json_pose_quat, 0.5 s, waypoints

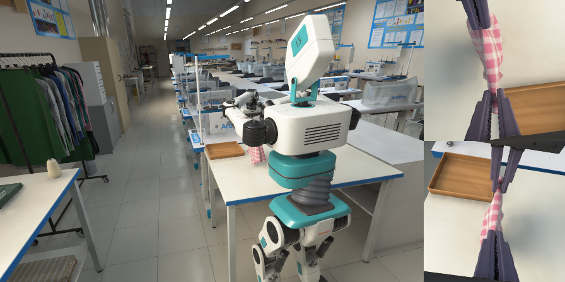R 450 8 227, 56 -5 -82, -10 -100 0, 2. L 575 -3 210, 6 -1 -100, 10 100 0, 11. Base. Camera -758 658 743, 89 -26 -37, -30 -95 -5
{"right": {"position": [0.450, 0.008, 0.227], "rotation": [0.014, 0.954, -0.048, 0.296], "gripper": 0.002}, "left": {"position": [0.575, -0.003, 0.210], "rotation": [0.030, 0.049, 0.998, -0.003], "gripper": 0.011}, "base": [0.000, 0.000, 0.000]}

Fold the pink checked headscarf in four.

{"right": {"position": [0.450, 0.008, 0.228], "gripper": 0.000}, "left": {"position": [0.575, -0.003, 0.211], "rotation": [0.029, 0.049, 0.998, -0.004], "gripper": 0.005}}
